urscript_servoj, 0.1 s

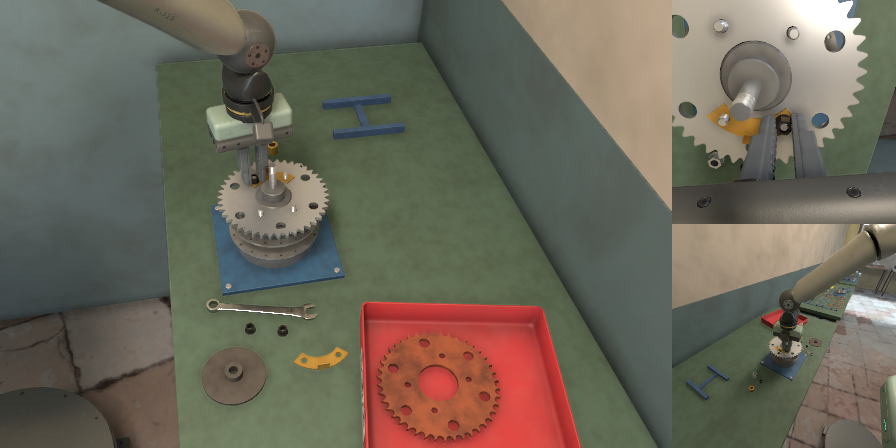R joints 12 32 24 102 -16 49 99, 552 55 121, 0 0 -100, -98 -18 0, 12. Torso joints 536. Camera 487 -669 777, 18 66 -73, 97 -22 4
servoj([0.2077, 0.5555, 0.4118, 1.7831, -0.2805, 0.8593, 1.7228])
rq_move(227)
set_torso([0.536])

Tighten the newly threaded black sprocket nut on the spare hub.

servoj([0.2020, 0.5551, 0.4058, 1.7823, -0.2796, 0.8604, 1.7425])
rq_move(192)
